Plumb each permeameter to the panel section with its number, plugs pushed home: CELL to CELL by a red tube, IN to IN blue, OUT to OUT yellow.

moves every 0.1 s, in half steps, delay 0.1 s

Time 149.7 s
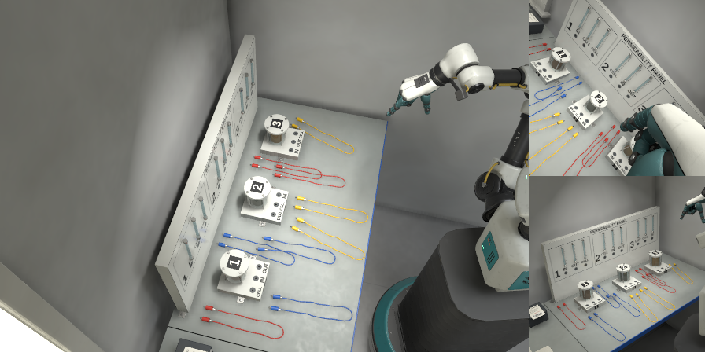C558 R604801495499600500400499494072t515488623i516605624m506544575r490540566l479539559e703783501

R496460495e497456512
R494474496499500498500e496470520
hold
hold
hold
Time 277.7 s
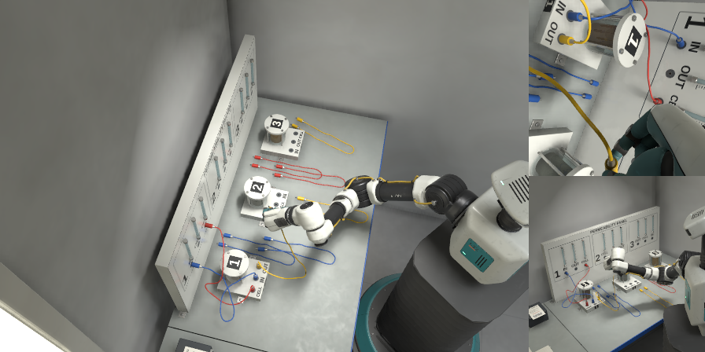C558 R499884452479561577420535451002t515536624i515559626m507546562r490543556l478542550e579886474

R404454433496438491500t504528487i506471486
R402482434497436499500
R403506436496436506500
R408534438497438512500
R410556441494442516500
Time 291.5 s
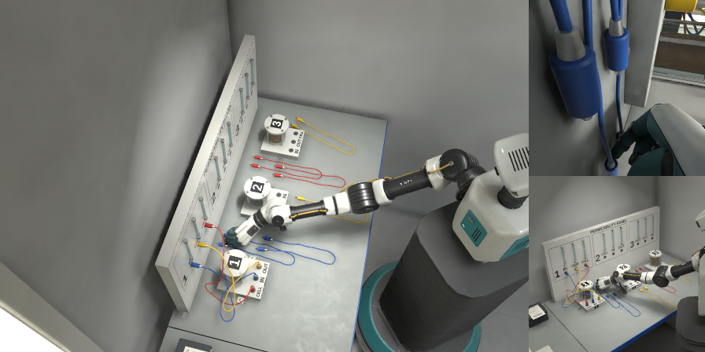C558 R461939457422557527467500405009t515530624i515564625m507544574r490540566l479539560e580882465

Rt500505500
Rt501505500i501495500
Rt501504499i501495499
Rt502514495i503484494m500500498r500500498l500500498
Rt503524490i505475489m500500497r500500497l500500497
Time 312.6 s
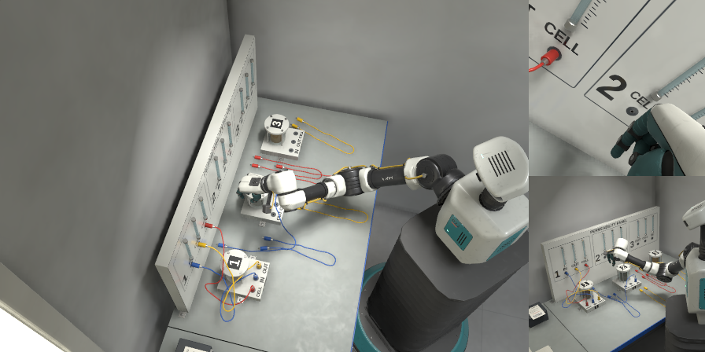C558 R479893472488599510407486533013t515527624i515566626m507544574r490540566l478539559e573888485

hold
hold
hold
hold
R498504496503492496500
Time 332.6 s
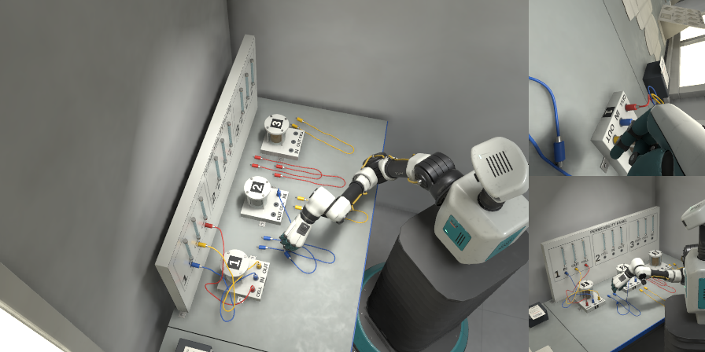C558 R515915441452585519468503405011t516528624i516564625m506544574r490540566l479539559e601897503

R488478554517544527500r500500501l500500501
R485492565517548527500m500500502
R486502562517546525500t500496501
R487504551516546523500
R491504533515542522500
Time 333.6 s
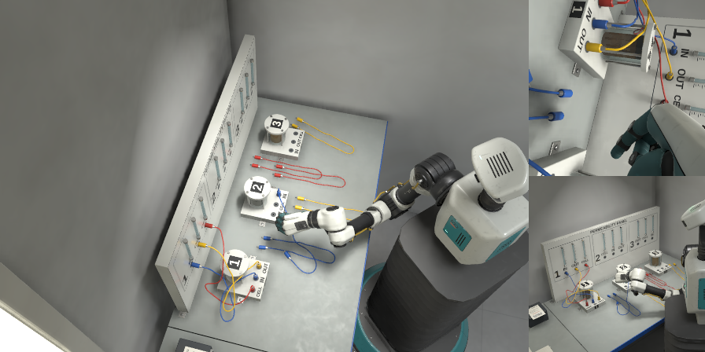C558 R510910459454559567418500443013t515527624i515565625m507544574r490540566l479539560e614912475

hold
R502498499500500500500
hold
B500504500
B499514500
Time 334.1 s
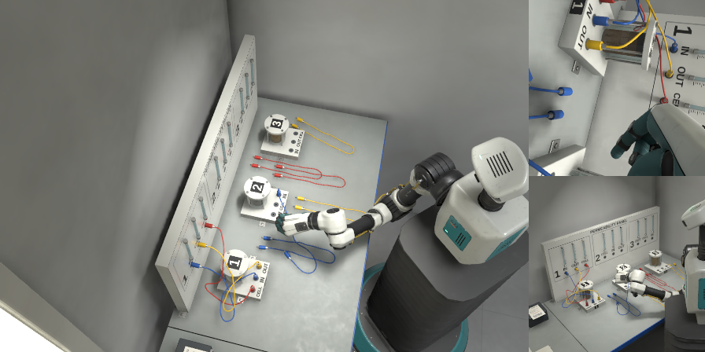C558 R510910459454557568417500444013t515527624i515565625m507544574r490540566l479539560e615912474

B498530500
B497544500
R508490489 B497554500
B497558500
B497555500
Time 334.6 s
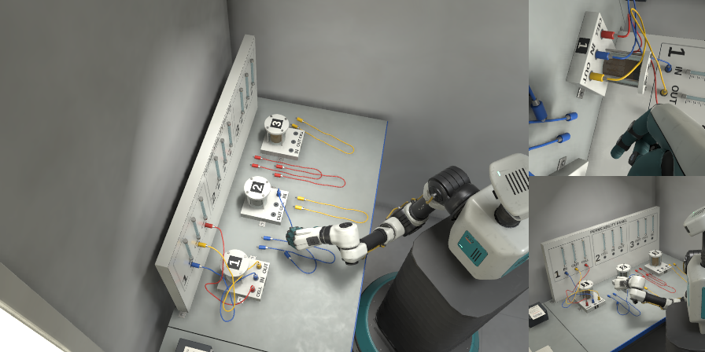C558 R522910443454557568417500444013t515527624i515565625m507544574r490540566l479539560e625912459

B497548500
B497535500
B498520500
hold
hold
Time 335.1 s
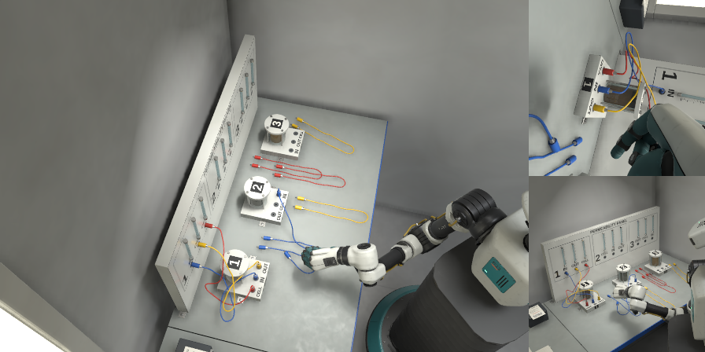C558 R533909427454557568417500444013t515527624i515565625m507544574r490540566l479539560e636912443

hold
hold
hold
hold
hold
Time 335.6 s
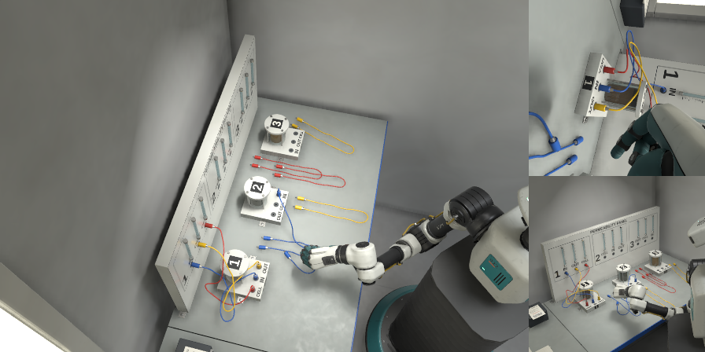C558 R532910428454558568417500444013t515527624i515565625m507544574r490540566l479539560e636912443

hold
hold
R487494502
R473494504
R452502512
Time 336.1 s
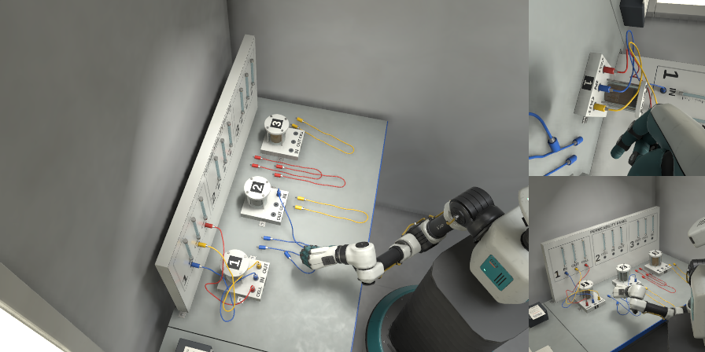C558 R531910429454557568417500444013t515527624i515565625m507544574r490540566l479539560e636912443

R443522514
R451548513
R468570507
R487566502
R497548499
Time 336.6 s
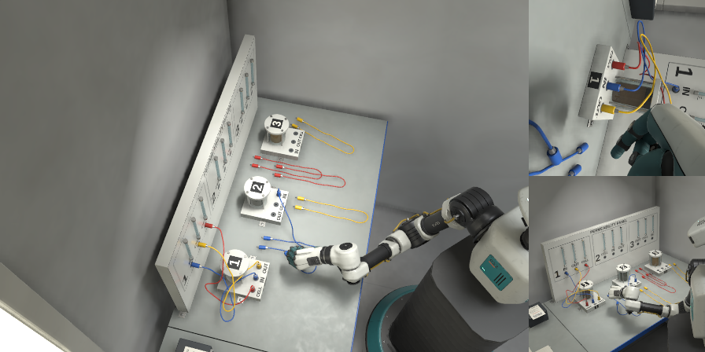C558 R520920431455558568417500444013t515527624i515565625m507544574r490540566l479539560e629910446

R502524499
R502510499
hold
hold
hold
R499504503
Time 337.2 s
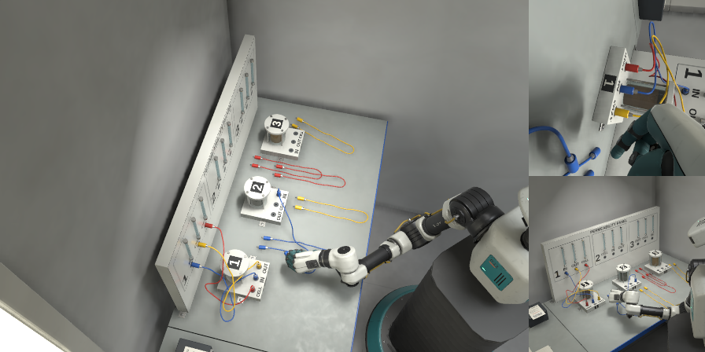C558 R520925431454558568417500444013t515527624i515565625m507544574r490540566l479539560e631910446

R497512508
R492528515
R488538517500498500500
R489542514
R492538511
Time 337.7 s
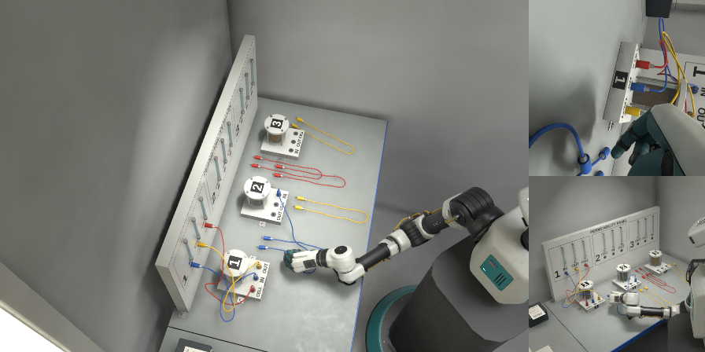C558 R518931434454558568417500444013t515527624i515565625m507544574r490540566l479539560e630910448

R496532506
R501526502
R503516501
R502510499
hold
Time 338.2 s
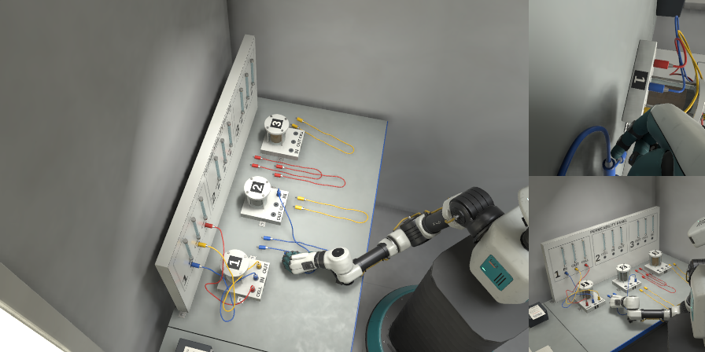C558 R517938435454557568417500444013t515527624i515565625m507544574r490540566l479539560e631910448

hold
hold
Rt502505500i501496500
hold
Ri500496500
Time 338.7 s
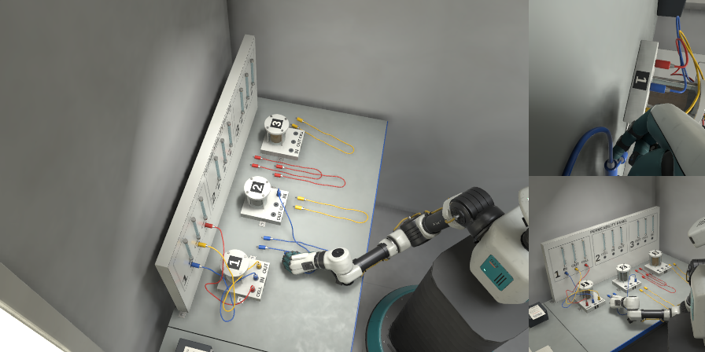C558 R517939435454557568417500444011t513528624i515564625m507544574r490540566l479539560e631910448

Rt502505500i500496500
Rt502505500i500496500
R502498499t502505500i501496500
Rt502506500i501496500
Rt502508498i501494498
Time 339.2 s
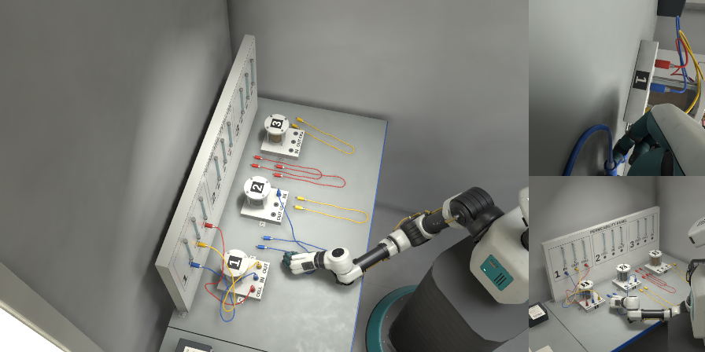C558 R517939435454557568417500444005t513532625i516559626m507544574r490540566l479539560e631910448

Rt503518494i503483494m500500497r500500498l500501498
Rt504529488i505473488r500500497l501500497
Rt504530487i505471486m500500497l501501497
Rm500500497r500500497l501501497
Rt504526489i505474488m500500497r500500497
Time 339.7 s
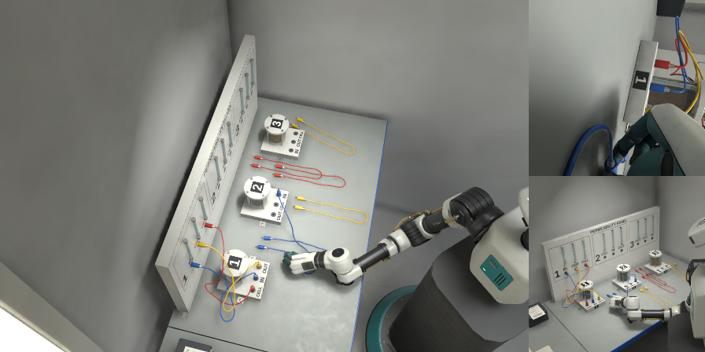C558 R517939435454557567417500443001t514535624i516558626m507544571r490540563l479540557e631910448

Rt505529488i505472487m500500497l500500498
Rm500500497r500500497l500500498
Rm500500497l500500498
Rm500500497r500501497l500501498
hold
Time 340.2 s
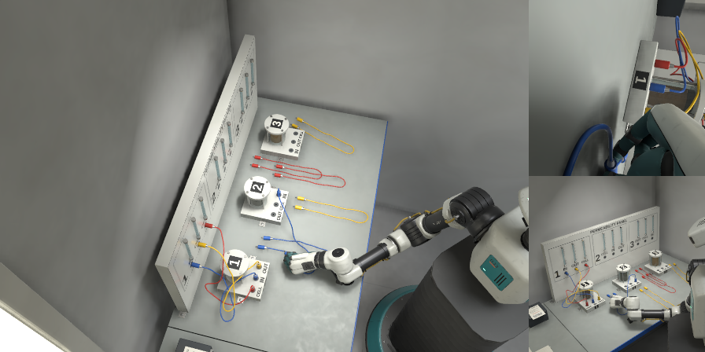C558 R517939435454557567417500444001t514535624i516558626m507544566r490540559l479540553e631910448

R500494500i506472486m500500497r500501498l500501498
R502486499
R502468499502498499500t504525490i505474489m500501498r499501499
R504444500502496499500t503517494i503483493r499501499
R504418505505490496500t503514496i503486495
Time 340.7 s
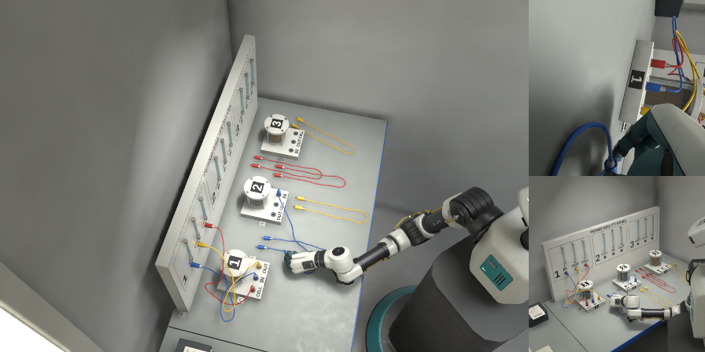C558 R517936435454557567418501443002t514535624i516558626m507545563r490541557l478542551e631910449

R503398507505484491500r500502499
R496384511508474489500i502486495
R487378515511468486500
R477382516514464487500t503516494i502485494
R465388515512462488500
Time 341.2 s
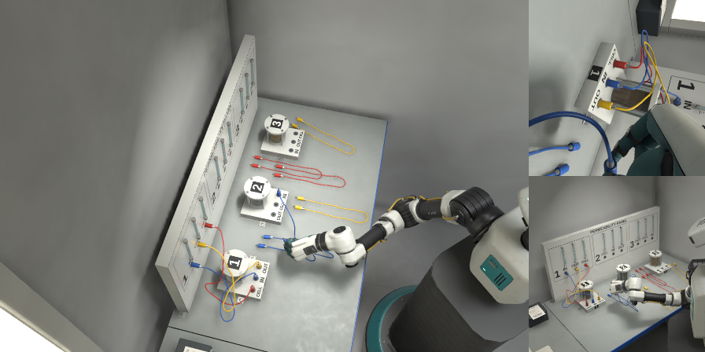C558 R515911438446557562430510429003t514534625i516558626m507545563r490543556l478542551e623902463

R455398513513460489500t503519493i503482493
R445404515511458490500t503522492i503479491
R439414516512460492500t503524491i503477490
R434424516510462493500t504527489i503474488
R435438513509466496500t506528488i501472486
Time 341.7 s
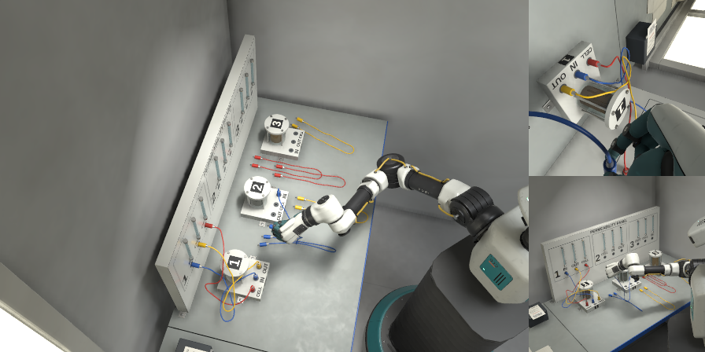C558 R502889442432556548458523412001t512535624i519558626m507545563r490543556l478542551e606872487

R440450513509470496500
R453466509506476499500t508528488
R467478505504484500500
R481486502503490501500t507521492i503479491
Rt506514496i501486495
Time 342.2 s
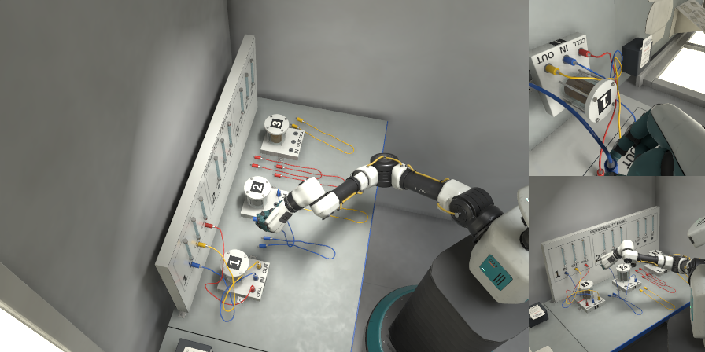C558 R490880444425555536477529407001t512535624i517558626m507545563r490543556l478542551e598866484

R502494499
Ri502486495
Rt502515495
R502496499
hold
B499499500
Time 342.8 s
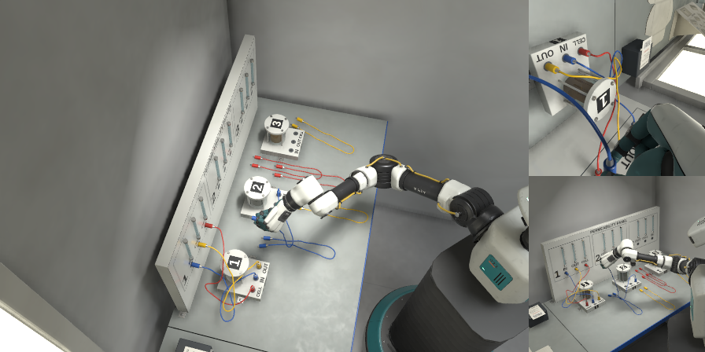C558 R489880444425555535478530407003t516534625i516558626m507545563r490543556l478542551e597867483

B497494500
B494488500
Rt500515495 B490481500
B487476500
B484470500
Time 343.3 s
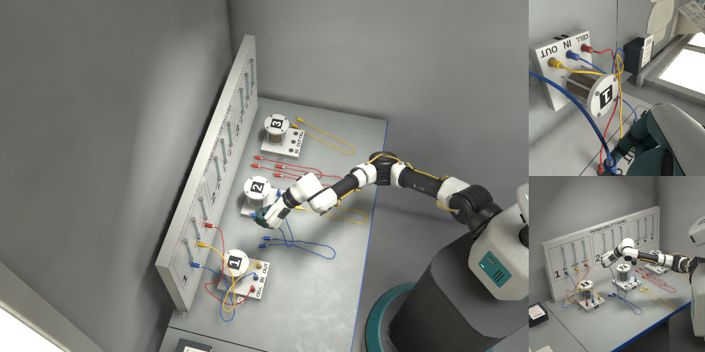C558 R489880448425555536478530407003t516534625i516558626m507545563r490543556l478542551e597867488

B482466499
B480463499
B479462500
B479461500
B479461500
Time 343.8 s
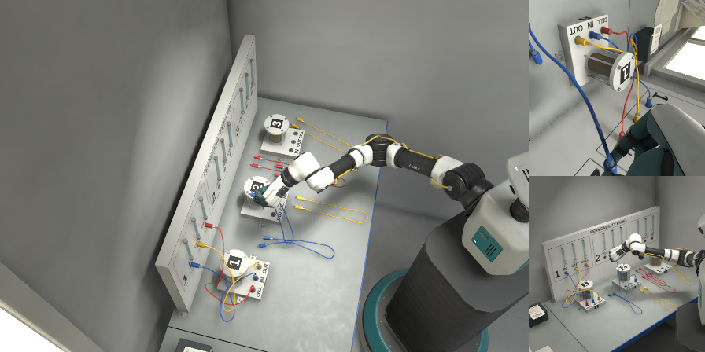C558 R488880469425555536478530407003t515534625i516558626m507545563r490543556l478542551e596867507

B480463499
B482466500
B484470500
B486474500
Rt500515495 B489480499
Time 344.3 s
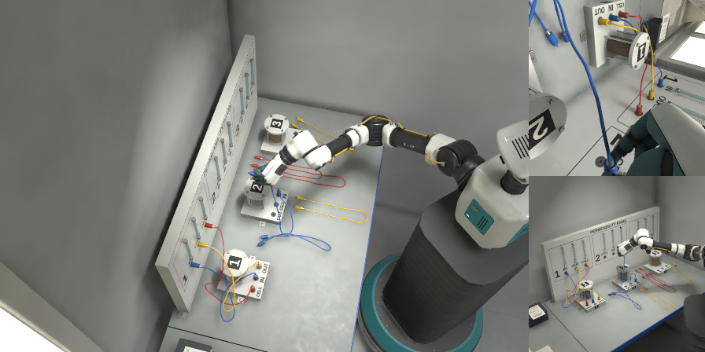C558 R487880490425555535478529407003t515534625i516558626m507545563r490543556l478542551e595867528

B493486500
B497493500
hold
hold
hold
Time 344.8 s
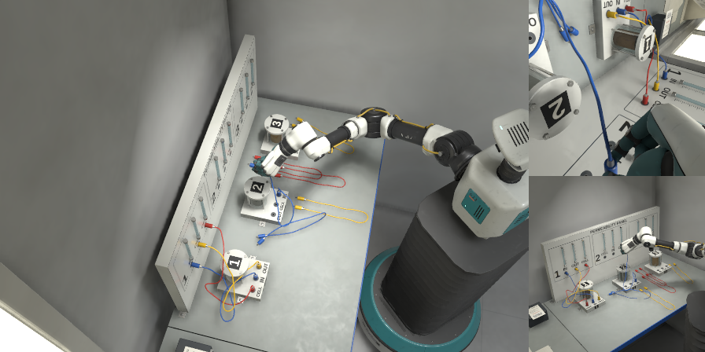C558 R487879497425555536478529407002t514534624i516559626m507545563r490543556l478542551e595867535

hold
hold
hold
hold
hold
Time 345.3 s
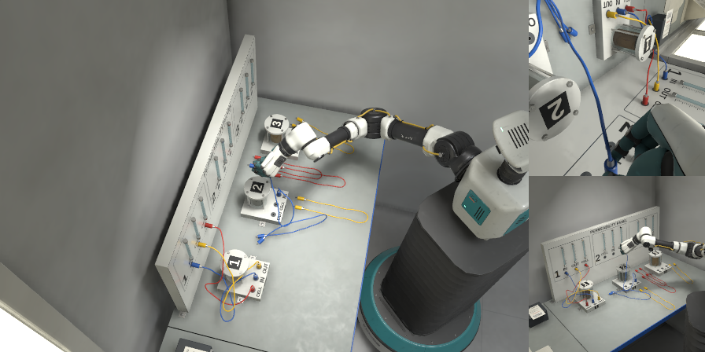C558 R487880497425555536478530407002t514534624i516559626m507545563r490543556l478542551e595867535

hold
hold
R490512503
R476530505
R456554510
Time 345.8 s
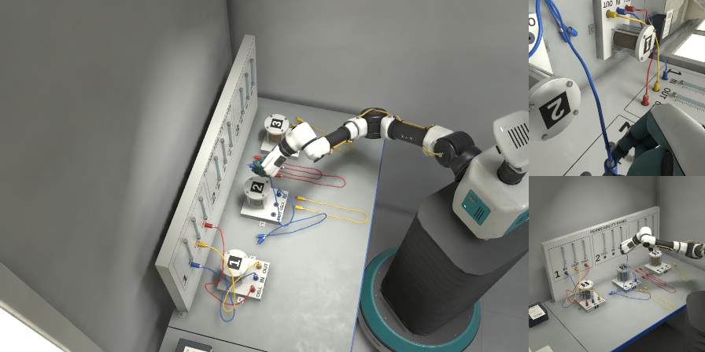C558 R486880497425555536478530407002t514534624i516559626m507545563r490543556l478542551e594868534

R442566513
R435558513
R439538512t501517494i503482493
R453512509t501520493i504480492
R470500508t502523491i504477490
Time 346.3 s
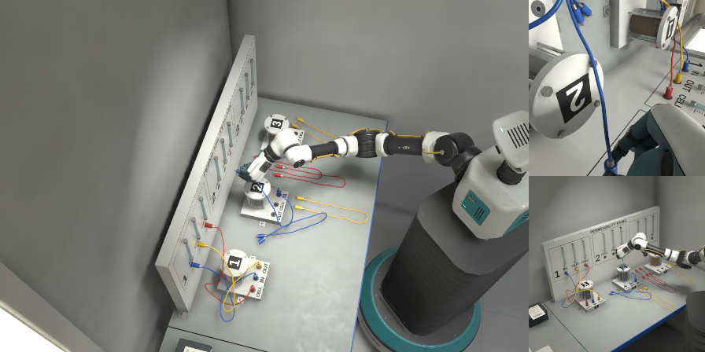C558 R473894500425556535478529407002t514534624i516558626m507545563r490543556l478542551e588878518

R487494504t503525490i504475489
Rt504517494i500482493
Rt506513496i499486495
Rt508513496
hold
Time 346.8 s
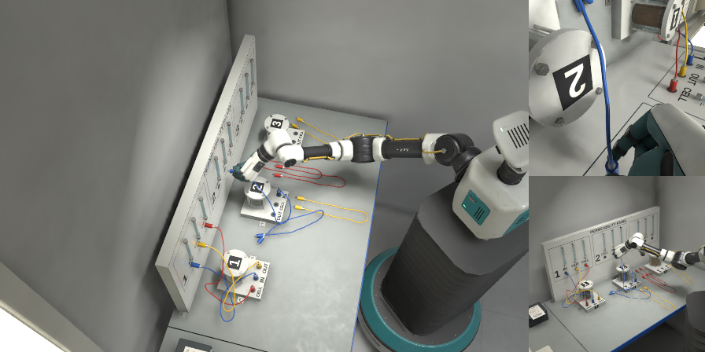C558 R468894501425555536478530407002t510535624i516558626m507545563r490543556l478542551e585877513

Rt505514496
hold
R504494500
hold
R505494502
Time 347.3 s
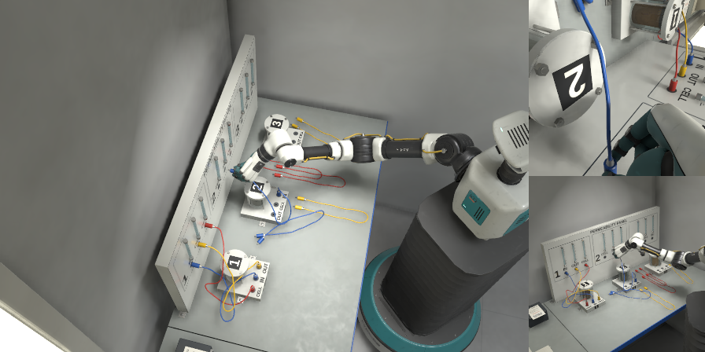C558 R468894501425555536478530407003t515534625i516559626m507545563r490543556l478542551e585877513

R504496500t501514496
hold
hold
R494496501498502501500t502515495i502484494
R487496500499502503500
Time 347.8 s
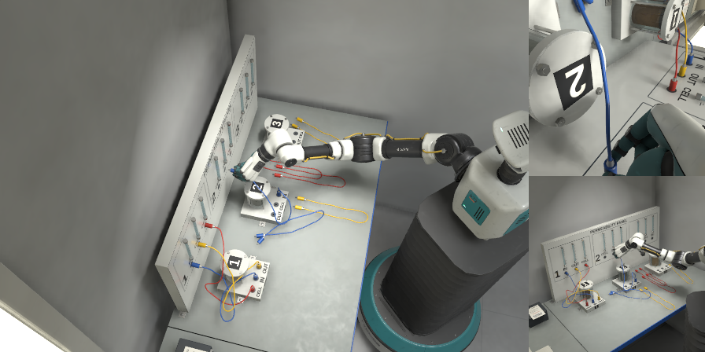C558 R469894501425555536478530407003t514534625i516559626m507545563r490543556l478542551e585877514

R485496501
R489496501
R494494501
R498496501
R500496500
